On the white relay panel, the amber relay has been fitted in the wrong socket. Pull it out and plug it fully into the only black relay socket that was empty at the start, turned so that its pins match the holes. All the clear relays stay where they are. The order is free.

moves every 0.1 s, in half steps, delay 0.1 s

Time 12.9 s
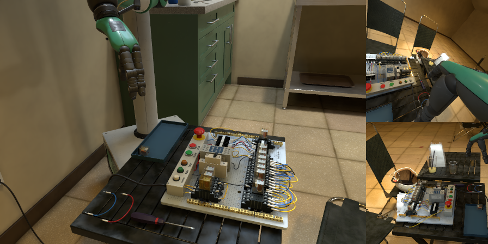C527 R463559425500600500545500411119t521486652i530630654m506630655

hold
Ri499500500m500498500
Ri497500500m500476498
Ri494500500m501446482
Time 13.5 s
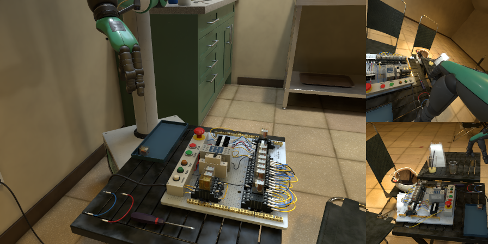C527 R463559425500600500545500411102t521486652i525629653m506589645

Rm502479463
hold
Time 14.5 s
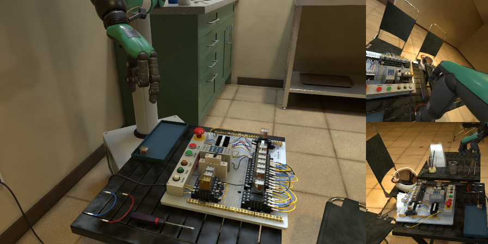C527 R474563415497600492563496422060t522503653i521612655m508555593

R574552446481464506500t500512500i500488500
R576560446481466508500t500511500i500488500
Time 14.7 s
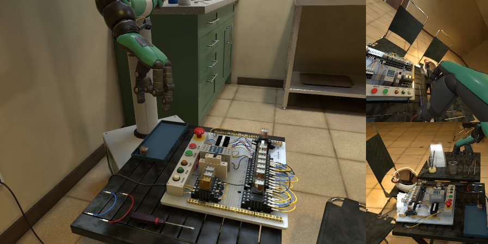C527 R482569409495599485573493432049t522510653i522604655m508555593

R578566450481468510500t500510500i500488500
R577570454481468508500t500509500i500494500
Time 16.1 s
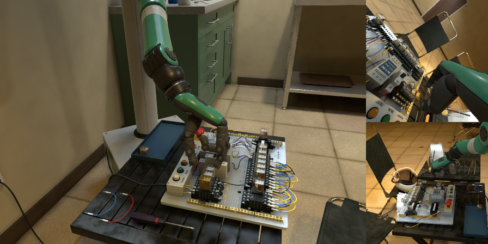C527 R512599390492591459595494469024t521527654i522589655m509554593

R501530492
R502530496
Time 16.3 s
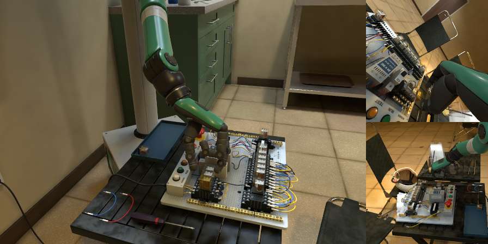C527 R512603389492591460595494469024t521527654i522589655m509554593

R502530498
R500526500
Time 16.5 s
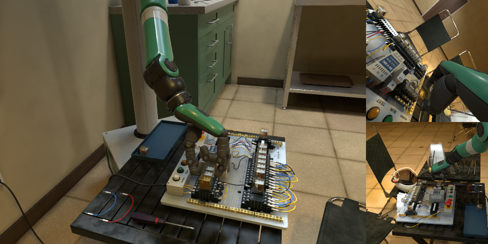C527 R512606388492591460595494469024t521527654i522589655m509554593

R500518500
R500510500
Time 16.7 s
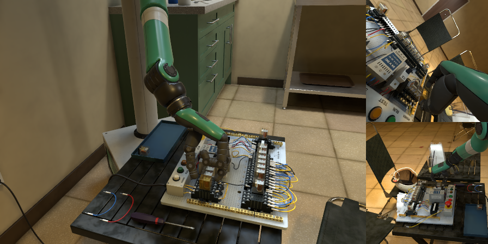C527 R512609388492591459595494469024t521527654i522589655m509554593

hold
hold
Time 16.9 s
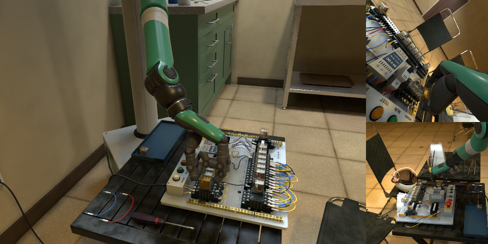C527 R512610388492591459595494469024t521527654i522589655m509554593

Rt501503499
R498504500t500508499i500496500
R498508500t500506500
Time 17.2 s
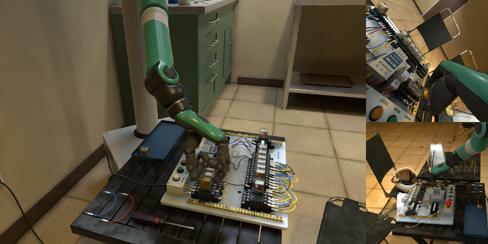C527 R512610388492591459595494469024t521528654i522589655m509554593

Ri500496500
R500502500t500503500i500496500
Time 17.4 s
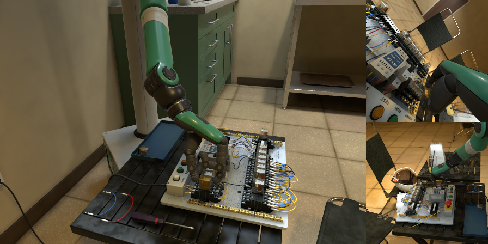C527 R512611388492591459595494469017t521533653i522587655m509554593

Rt500504500i500496500
Rt500504500i500495500
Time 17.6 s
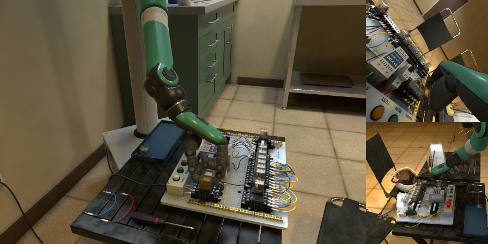C527 R512611388492591460595494469016t521533653i522585655m509554593

Rt500499500i500495500
Ri500495500
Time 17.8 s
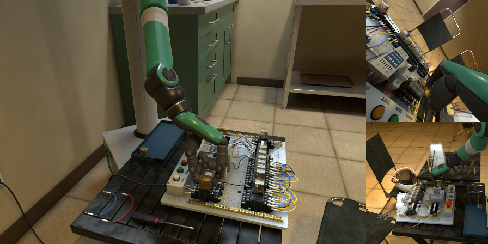C527 R512611388492591460595494469013t521535653i523583655m509554593

Rt501509498i501493498m500500499
R500500502t503529491i504476491m500500497
